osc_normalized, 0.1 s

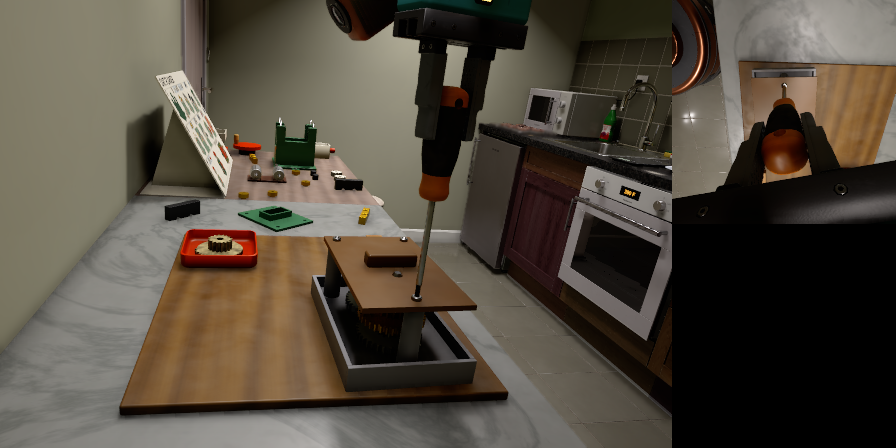R 684 58 288, 0 3 -100, 89 45 1, 33. Camera 775 509 334, 0 -95 -32, -100 -4 9

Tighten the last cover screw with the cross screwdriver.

[0.030, -0.015, 0.070, -0.013, 0.002, -0.037, 0.45]
